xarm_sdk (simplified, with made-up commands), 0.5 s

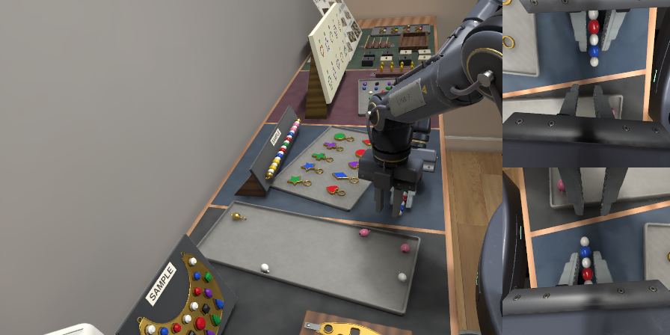R 349 -25 857, -2 57 -82, 100 4 0, 23. L 360 47 889, 0 0 -100, -100 8 0, 23. Base. Camera 205 719 1440, 49 -69 -53, -85 -50 -14
right.set_servo_cartesian([348.6, -25.2, 856.5, 179.8, -35.0, 92.7])
right.set_gripper_position(175)
left.set_servo_cartesian([360.1, 46.9, 888.9, -179.9, -0.2, -94.7])
left.set_gripper_position(181)
base.move(0.0, 0.0, 0.0)

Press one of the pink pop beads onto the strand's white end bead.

right.set_servo_cartesian([347.6, -11.4, 856.0, 179.8, -35.0, 92.6])
left.set_servo_cartesian([394.5, 102.4, 886.5, -179.4, 0.4, -109.6])
